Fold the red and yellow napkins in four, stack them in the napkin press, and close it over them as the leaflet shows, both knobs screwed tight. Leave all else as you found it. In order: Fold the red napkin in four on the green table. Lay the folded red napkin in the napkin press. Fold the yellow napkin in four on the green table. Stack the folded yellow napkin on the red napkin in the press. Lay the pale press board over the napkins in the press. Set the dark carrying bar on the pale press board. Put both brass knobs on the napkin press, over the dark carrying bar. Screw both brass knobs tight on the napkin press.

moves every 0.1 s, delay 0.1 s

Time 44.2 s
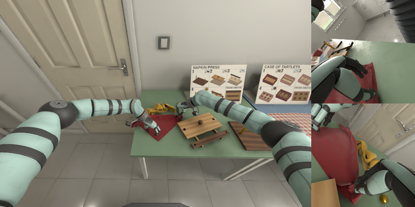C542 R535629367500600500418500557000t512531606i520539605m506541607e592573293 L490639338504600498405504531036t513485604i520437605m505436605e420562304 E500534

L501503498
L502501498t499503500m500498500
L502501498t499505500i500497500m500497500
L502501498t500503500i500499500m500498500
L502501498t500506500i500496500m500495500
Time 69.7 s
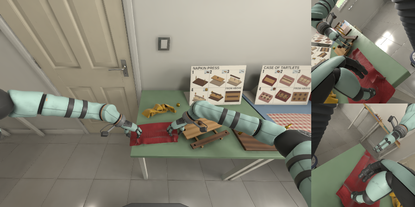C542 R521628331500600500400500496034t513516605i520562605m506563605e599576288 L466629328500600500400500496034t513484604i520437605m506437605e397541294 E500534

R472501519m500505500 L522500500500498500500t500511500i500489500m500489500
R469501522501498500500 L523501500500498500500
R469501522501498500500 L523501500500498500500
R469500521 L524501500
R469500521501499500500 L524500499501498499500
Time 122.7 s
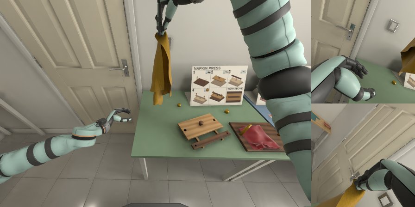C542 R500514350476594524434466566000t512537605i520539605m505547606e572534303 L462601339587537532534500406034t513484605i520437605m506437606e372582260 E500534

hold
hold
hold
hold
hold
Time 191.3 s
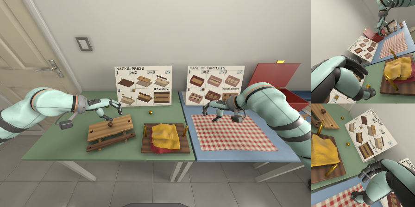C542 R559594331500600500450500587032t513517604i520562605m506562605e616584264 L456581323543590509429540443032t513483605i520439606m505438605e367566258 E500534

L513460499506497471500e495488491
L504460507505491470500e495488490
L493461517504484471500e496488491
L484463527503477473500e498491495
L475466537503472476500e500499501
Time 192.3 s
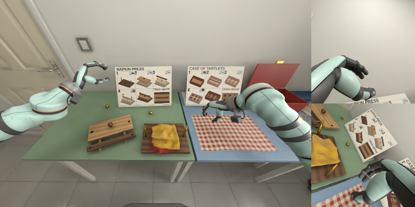C542 R559594331500600500450500587032t513517604i520562605m506562605e616584264 L440550355561535571531572438032t513483605i520439606m505438605e368564261 E500534

L478537521474476505500e513514522
L487543510471483509500e514512522
L494545500469490512500e514510520
L498543492469495514500e513508518
L500538485470500515500e511504516
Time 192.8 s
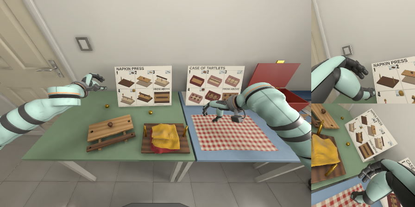C542 R559594331500600500450500587032t513517604i520562605m506562605e616584264 L430574362530576558546541421032t513483605i520439606m505438605e374570271 E500534

L499532480472503515500e508501512
L496526478475504514500e507500509
L494520478478505512500e506501507
L494514480482505511500e503499505
L494509483486505509500e502498504
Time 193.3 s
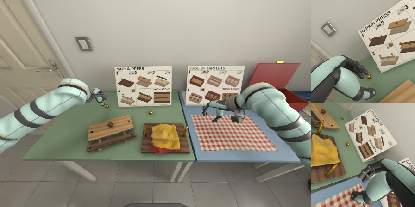C542 R559594331500600500450500587032t513517604i520562605m506562605e616584264 L428591350509599514533511406032t513483605i520439606m505438605e377570275 E500534

L495506487489504506500e502499503
L497503492493502504500
L499500496
hold
hold
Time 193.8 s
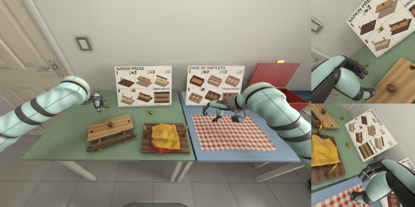C542 R559594331500600500450500587032t513517604i520562605m506562605e616584264 L426594345500600500528500404032t513483605i520439606m505438605e377569275 E500534

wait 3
L499498500
hold
L500499499
hold
hold
L499515501t500504500i500495500m500496500
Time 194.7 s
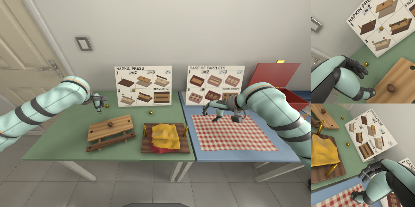C542 R559594331500600500450500587032t513517604i520562605m506562605e616584264 L426594345500600500528500404032t513483605i520439606m505438605e377569275 E500534

L499532504t500506500i500494500m500494500
L498538505
L498538504
L499538504500501500500
L498535504
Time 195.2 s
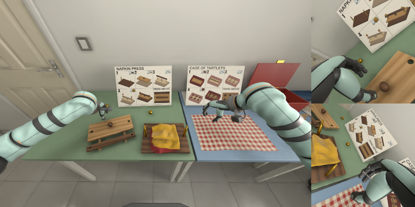C542 R559594331500600500450500587032t513517604i520562605m506562605e616584264 L425612347500600500528500404043t512489605i520433606m505433605e378579273 E500534

L499520502
L500505499
hold
hold
L500509500
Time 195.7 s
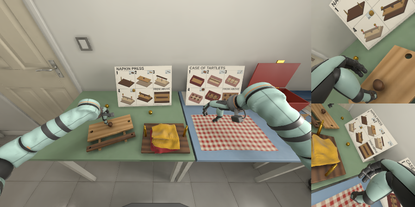C542 R559594331500600500450500587032t513517604i520562605m506562605e616584264 L425620348500600500527500404043t512489605i520433606m505432605e380584271 E500534

L501519501
L501519501
L500514500501500500500
L500512499
L500510499
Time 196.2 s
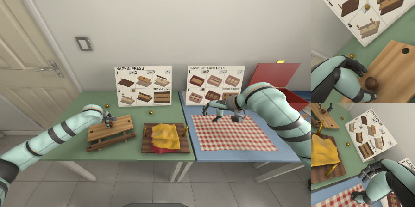C542 R559594331500600500450500587032t513517604i520562605m506562605e616584264 L425630349500600500527500404043t512489605i520433606m505432605e381589270 E500534

L500505499
hold
hold
Lt500495500i500504500m500503500
Lt500493500i500506500m500505500
Li500507500m500505500
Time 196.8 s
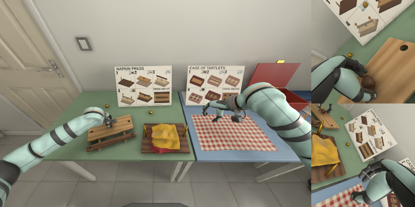C542 R559594331500600500450500587032t513517604i520562605m506562605e616584264 L425631349500600500527500404040t512487605i520435606m505434605e382589270 E500534

Lt500495500i500507500m500505500
Lt500495500i500508500m500505500
Lt500495500i500508500m500505500
Lt500495500i500508500m500505500
Lt500500499i500502499m500506500
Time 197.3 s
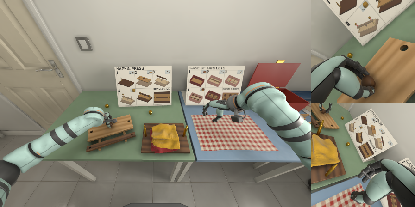C542 R559594331500600500450500587032t513517604i520562605m506562605e616584264 L425631349500600500527500404023t513479605i521445607m505442606e382589270 E500534

Lm500506500
Lt500497499i499505498m500501499
Lt501490498i499509498m500502498
Lt501485497i498511498m500503498
Lm500504498
Lt501486497
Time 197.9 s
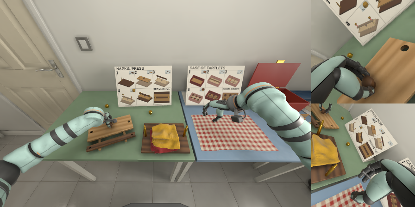C542 R559594331500600500450500587032t513517604i520562605m506562605e616584264 L425631349500600500527500404021t512479604i521446606m505445605e382589270 E500534

Lm500504499
Lt502486497
Li498511497
L500496499t502485496m500505498
L502483499t502484496
L504467498
L511452497t502482495i498512496m500506498
L519444496
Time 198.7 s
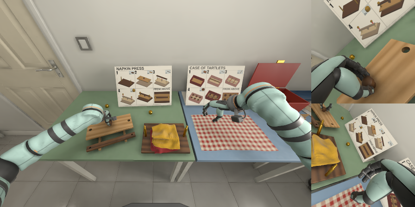C542 R559594331500600500450500587032t513517604i520562605m506562605e616584264 L426625349500600500527500404020t512479605i520446607m505446605e381587271 E500534

L527446494500501501500
L533454493500503500500i498512496
L542467492500505500500
L550480491499507500500
L556489489499508500500
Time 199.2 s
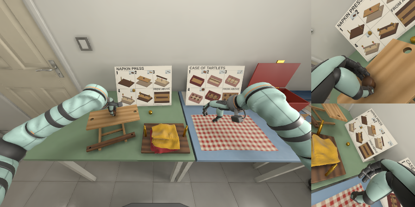C542 R559594331500600500450500587032t513517604i520562605m506562605e616584264 L445600346500600500522501402020t511479605i521447606m506446605e390576286 E500534

L560495488500509500500e537503525
L561497488500510500500e541505523
L561497488500510499500t504482495
L561497487500510499500
L559497488500510499500
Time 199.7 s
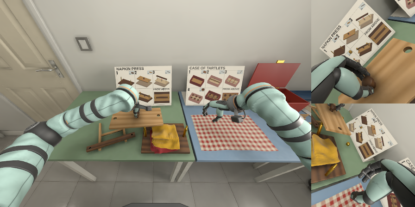C542 R559594331500600500450500587032t513517604i520562605m506562605e616584264 L478598340499600500504500400020t512479605i521447606m506446605e413576299 E500534

L555499489500509499500
L550501489500507499500e543505507
L541504491
L531507493501501499500
L516504496
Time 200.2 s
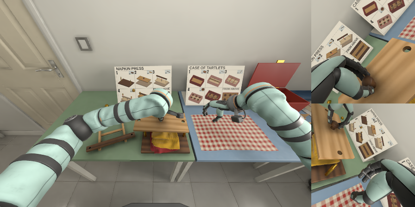C542 R559594331500600500450500587032t513517604i520562605m506562605e616584264 L506600335499600500492500400020t512479605i521447606m506446605e433577303 E500534

hold
L499498499
hold
hold
L498503499500499500500
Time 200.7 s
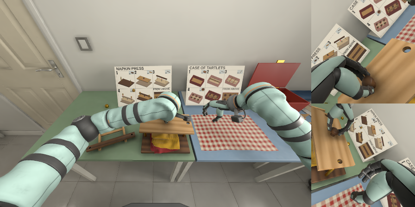C542 R559594331500600500450500587032t513517604i520562605m506562605e616584264 L509601334500600501492501400020t512479605i521447606m506446605e435577303 E500534

L497508499500497500500
L498510498
L499510499
L499510499
L498508499
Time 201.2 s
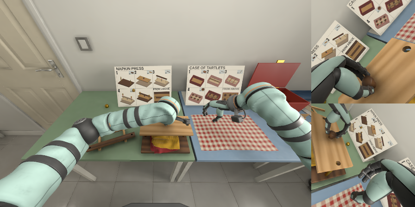C542 R559594331500600500450500587032t513517604i520562605m506562605e616584264 L508606334500600500495500400020t512479605i521447606m506446605e435580302 E500534

L499504498
Lt504481495m499506498
hold
hold
hold
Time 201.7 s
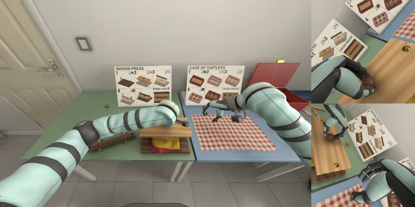C542 R559594331500600500450500587032t513517604i520562605m506562605e616584264 L508610334500600500495500400020t513479605i521447606m505446605e434582301 E500534

hold
L498497499
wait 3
L499498498
L499499497
L499499497500500501500
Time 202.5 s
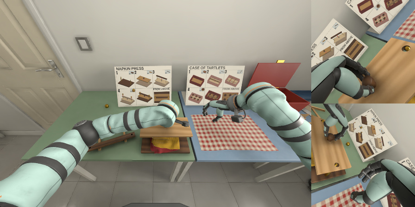C542 R559594331500600500450500587032t513517604i520562605m506562605e616584264 L508610334500600500495500400020t513478605i521446607m505446605e434582301 E500534

L500499498
L500501498
L499503498
L499506499
L499512499
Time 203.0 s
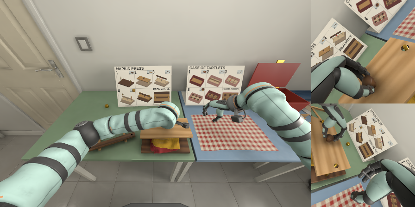C542 R559594331500600500450500587032t513517604i520562605m506562605e616584264 L508611334499600501495501400019t513478605i521446607m505446605e434583301 E500534

L499521499
L499529499
L499529499t501485495i498510497m500504498
L499538500
L500500504499500500500
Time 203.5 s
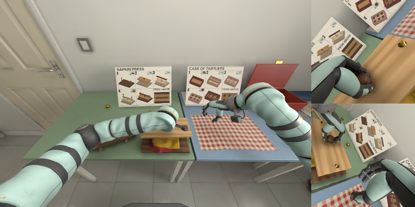C542 R559594332500600501450499587032t513517604i520562605m506562605e616585267 L509615336500600502495502400011t514473603i521449605m505450604e435586302 E500534

hold
hold
hold
hold
L499499498
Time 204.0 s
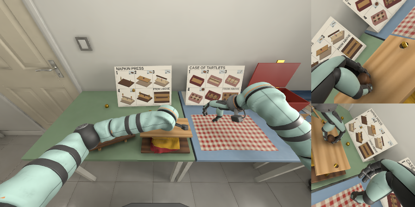C542 R559594331500600500450500587032t513517604i520562605m506562605e616584264 L509615335500600501495501400010t513473603i521450606m505450604e434585300 E500534

L499499498
L499498497
L498498496
L498498496
L499498496
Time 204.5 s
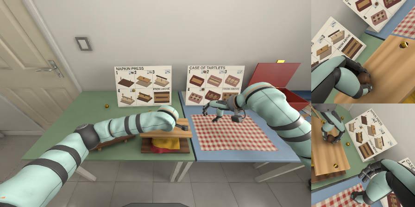C542 R559594331500600500450500587032t513517604i520562605m506562605e616584264 L508615333500600501495501400010t513473603i521450606m505450604e434586299 E500534

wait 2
L499497499
hold
L499498499
L499500499
L499503499
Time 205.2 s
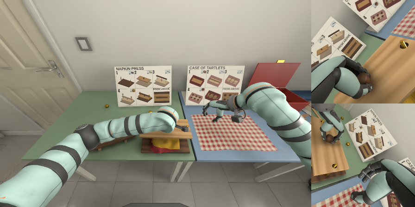C542 R559594331500600500450500587032t513517604i520562605m506562605e616584264 L508615333500600502495502400010t513473603i521450606m505450604e434586299 E500534

L499504499
L499503499
L499501499
hold
hold
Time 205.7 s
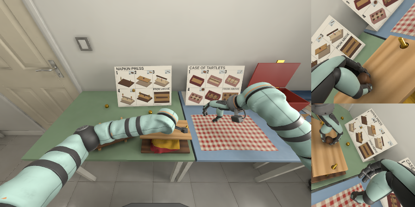C542 R559594331500600500450500587032t513517604i520562605m506562605e616584264 L508618333500600501495501400010t513473603i521450606m505450604e434587299 E500534

hold
L499507498
L499516498
L499517499
L499516499
L499514499
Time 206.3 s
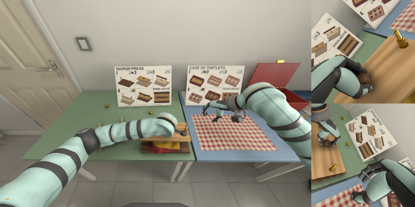C542 R559594331500600500450500587032t513517604i520562605m506562605e616584264 L508625333500600501495501400010t513473603i521450606m505450604e433591297 E500534

L499511499
L499509499
L499508499
L499504499
hold
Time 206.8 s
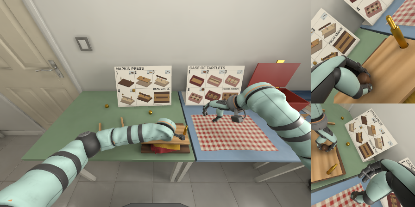C542 R559594331500600500450500587032t513517604i520562605m506562605e616584264 L508631333500600502495502400010t513473603i521450606m505450604e433593296 E500534

hold
hold
L499501499t501494498i499506498m500502499
Lt499500500i500501500m500501500
Lt500501500i500499500m500499500
Lt500502500i500498500m500498500
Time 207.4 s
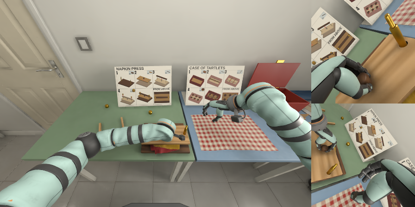C542 R559594331500600500450500587032t513517604i520562605m506562605e616584264 L509631333500600501495501400011t513473603i521450606m505450604e433593296 E500534

Lt500502500i500497500m500497500
Lt500503500i500497500m500497500
Lt500511501i500487500m500491501
Lt500517501i500483499m500488501
Lt500519501i498484499m500489501
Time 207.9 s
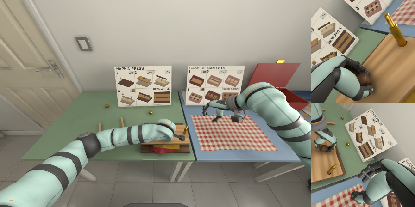C542 R559594331500600500450500587032t513517604i520562605m506562605e616584264 L508632333500600501495501400025t513480603i521441606m505442605e433593296 E500534

Lt500516500i499494499
L499498499t500511500i499500500
Lt500506500i500503501
Lt500501500
Lt500494500i500501500
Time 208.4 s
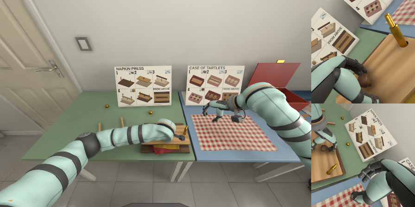C542 R559594331500600500450500587032t513517604i520562605m506562605e616584264 L508631333500600501495501400053t513499604i520433606m505434605e433593296 E500534

Lt500492501
hold
Lt500495500
hold
hold
hold
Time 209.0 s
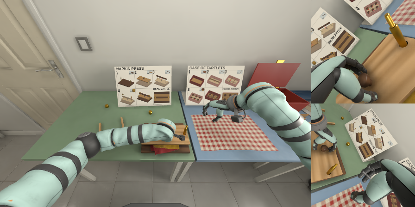C542 R559594331500600500450500587032t513517604i520562605m506562605e616584264 L508631333500600501495501400043t513489604i520433605m505434605e433593296 E500534

Lt500499500
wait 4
L499498499
Lt500501500
hold
L499485499t500499500
L499460499e501483509
L495448498501499500500t500501500i500498500m501498500e500477511
L488451496500497500500t500501500
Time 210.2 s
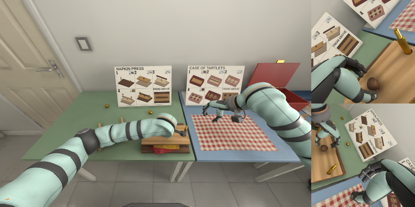C542 R559594331500600500450500587032t513517604i520562605m506562605e616584264 L508618333500600502495502400043t513489604i520433605m505433605e433587299 E500534

L475463495500494500500
L461478494500490500500m500499500
L450489494499486501500
L443495493499484501500
L440500492499485500500
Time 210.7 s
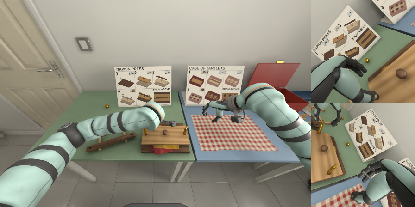C542 R559594331500600500450500587032t513517604i520562605m506562605e616584264 L486607331500600502515502401046t513490604i520431605m506432605e417582299 E500534

L441504492499486500500
L442509492499488501500
L444515492499491501500e457508472
L446521493499493501500e459516464
L447526493e460516459
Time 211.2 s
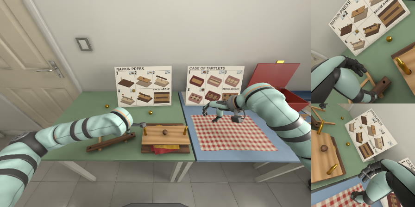C542 R559594331500600500450500587032t513517604i520562605m506562605e616584264 L455614327500600501534501406046t513490604i520431605m506432605e392583285 E500534

L449529493e461510456
L450531493
L462523495
L482510497
L496501499501499500500
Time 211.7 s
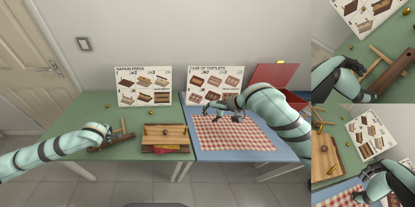C542 R559594331500600500450500587032t513517604i520562605m506562605e616584264 L434626325500600500535501406046t513490604i520431605m506432605e377585267 E500534

hold
hold
L502509500499500500500
L502519500
L501519500
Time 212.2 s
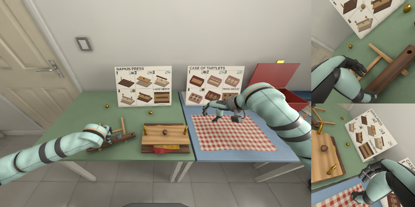C542 R559594331500600500450500587032t513517604i520562605m506562605e616584264 L435631325500600500536500407046t513490604i520431605m506432605e378588266 E500534

L501516499
L501513499
L500510499
L500505499
hold
